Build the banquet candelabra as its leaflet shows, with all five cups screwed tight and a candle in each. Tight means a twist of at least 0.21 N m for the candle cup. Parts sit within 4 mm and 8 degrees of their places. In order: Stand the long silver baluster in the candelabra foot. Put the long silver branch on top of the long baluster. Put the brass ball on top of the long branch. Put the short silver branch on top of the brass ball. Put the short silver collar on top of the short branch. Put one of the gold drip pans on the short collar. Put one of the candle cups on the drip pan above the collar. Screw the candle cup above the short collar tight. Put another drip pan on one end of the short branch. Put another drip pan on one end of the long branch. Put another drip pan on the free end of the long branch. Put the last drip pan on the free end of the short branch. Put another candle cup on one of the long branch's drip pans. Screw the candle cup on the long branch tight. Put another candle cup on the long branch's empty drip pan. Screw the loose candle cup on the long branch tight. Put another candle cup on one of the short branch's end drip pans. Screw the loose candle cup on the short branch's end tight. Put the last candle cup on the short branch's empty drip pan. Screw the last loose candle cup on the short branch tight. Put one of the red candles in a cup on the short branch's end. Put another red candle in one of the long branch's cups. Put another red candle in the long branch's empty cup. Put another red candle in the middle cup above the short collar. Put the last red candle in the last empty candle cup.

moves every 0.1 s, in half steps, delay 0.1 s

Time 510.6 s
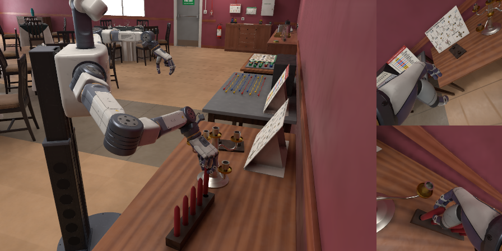C523 R522649490500600500583500445013t515530624i524557626m507557625r490542556l478541551e456587434 L468599675500600500403500524055t515488625i524418625m506418626r490460566l479461559e364553694

R508424510500494500500r499502499e507474500
R514410519500492500500e516472506
R520398528500490500500
R528394538500486500500
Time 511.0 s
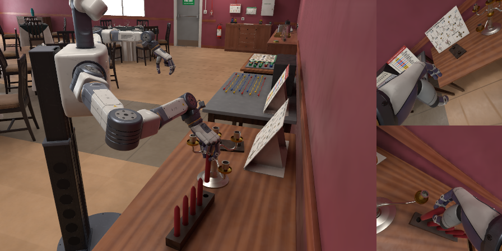C523 R524632493500600500586500449013t515530624i524557626m507557625r490543555l478542551e458582435 L468599675500600500403500524055t515488625i524418625m506418626r490460566l479461559e364552694

R533398544500484500500
R539402550500482500500
R542408556500480500500
R547412563500480500500e556474549
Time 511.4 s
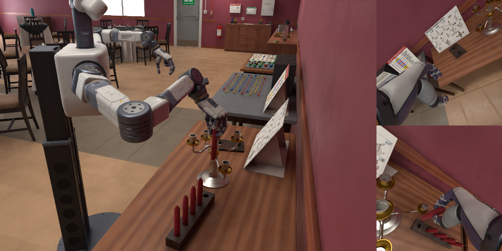C523 R531611502500600500591500459013t515530624i524557626m507557625r490543555l478542551e468579443 L468599675500600500403500524055t515488625i524418625m506418626r490460566l479461559e364552694

R550418566500480500500e558470558
R553426571500480500500e558470565
R557432576500482500500e556468571
R560444580501484498500e553470579
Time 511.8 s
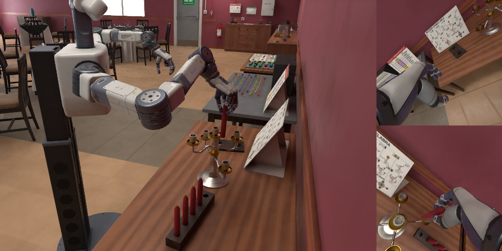C523 R542595517499600500596501473013t515530624i524557626m507557625r490543555l478542551e481572456 L468599675500600500403500524055t515488625i524418625m506418626r490460566l479461559e364553694

R560456580501486498500
R553482571499490497500
R547506560499494497500
R533530544501496498500
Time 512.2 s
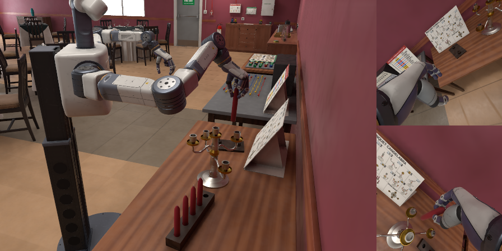C523 R553588533500600500598500482013t515530624i524557626m507557625r490543555l478542551e489569472 L468599675500600500403500524055t515488625i524418625m506418626r490460566l479461559e364553694

R523546527501496498500
R511546512
R503536502500498500500
R500520500
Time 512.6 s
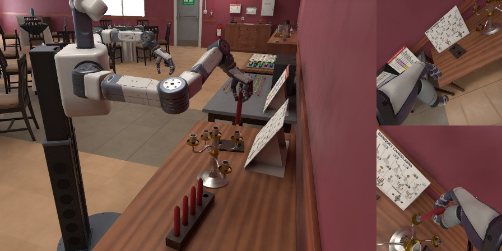C523 R558596538500600500599500484013t515530624i524557626m507557625r490543555l478542551e490573474 L468599675500600500403500524055t515488625i524418625m506418626r490460566l479461559e364553694

hold
hold
hold
R503510499
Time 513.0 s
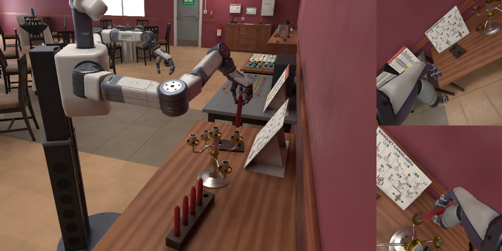C523 R558598538500600500599500485013t515530624i524557626m507557625r490543555l478542551e490574474 L468599675500600500403500524055t515488625i524418625m506418626r490460566l479461559e364553694

R504522501
R503530499
R500528500
R500522500
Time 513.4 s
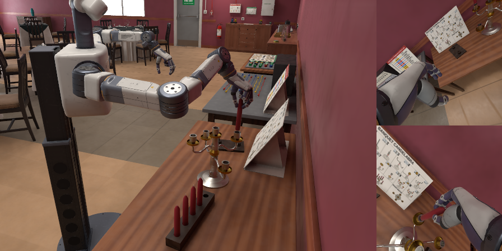C523 R558603538500600500599500485013t515530624i524557626m507557625r490543555l478542551e489576474 L468599675500600500403500524055t515488625i524418625m506418626r490460566l479461559e364553694

R500514500
R500510500
R500508500
R500506500t503514496m499493497
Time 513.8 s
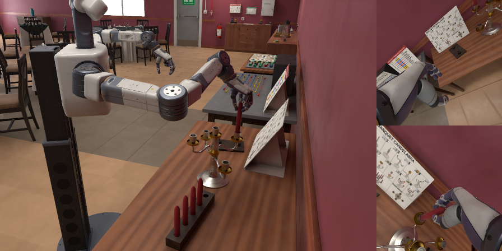C523 R558606538500600500599500485013t515530624i524557626m507557625r490543555l478542551e489578474 L468599675500600500403500524055t515488625i524418625m506418626r490460566l479461559e364553694

hold
hold
hold
R500508500
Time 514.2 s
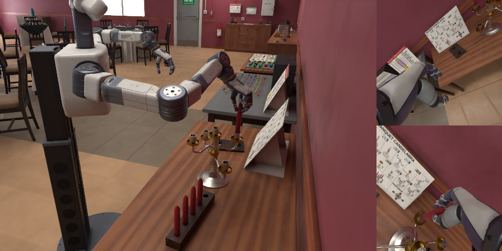C523 R558606538500600500599500485012t516530624i524557626m506556625r490543555l478542551e489578473 L468599675500600500403500524055t515488625i524418625m506418626r490460566l479461559e364553694

R500518500
R500520500e498504496
R500514500t501510498i499494498m500496498e499498497
R500506500t500503499i500498499m500498499
